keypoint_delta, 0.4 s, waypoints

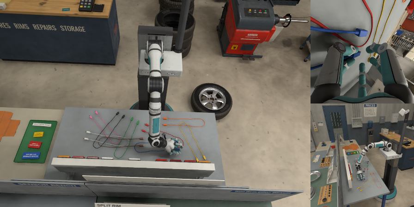R 234 1511 577, 76 64 3, 54 -62 -57, 42, tips 0 -30 146, 28 -9 146, 17 23 145, -17 23 145, -28 -9 145. Base. Camera 2393, 3 84 54, 100 -4 0

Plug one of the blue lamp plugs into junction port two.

R498505499512488488489514513t500513501i490503501m492491501r507491501l511503501 B500499500
